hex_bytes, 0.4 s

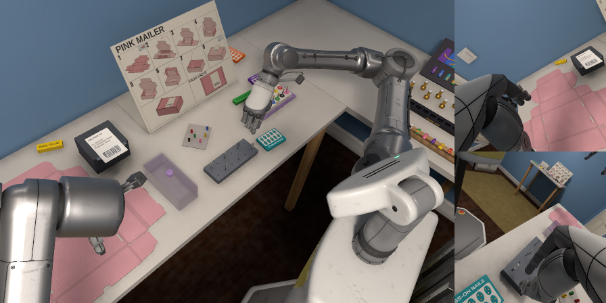R 151 893 804, -3 100 -5, -51 -6 -86, 3, tips 16 37 134, 17 65 135, 7 47 80, -11 44 71. L -227 642 319, 0 100 0, 83 0 -56, 104, tips 9 10 133, 25 -112 135, 6 -113 135, -11 -113 131. Camera 977, 5 78 62, 100 -7 0

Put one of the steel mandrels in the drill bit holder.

82595883480D81D610F848008008008008008008008008008008008007FD7FC803800800800000800800800800800800800800800800800800
